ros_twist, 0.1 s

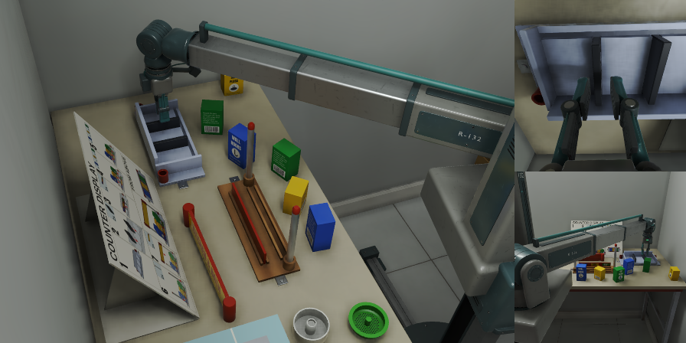R 534 787 932, 0 0 -100, -98 -22 0, 24. Base. Camera -703 764 1963, 69 -13 -71, -15 -99 4

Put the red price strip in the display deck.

twist: {linear: {x: -0.150, y: -0.073, z: 0.030}, angular: {x: 0.00, y: 0.00, z: 0.64}}
gripper: {position: 0.024}
cmd_vel: {linear: {x: 0.000, y: 0.000}, angular: {z: 0.00}}
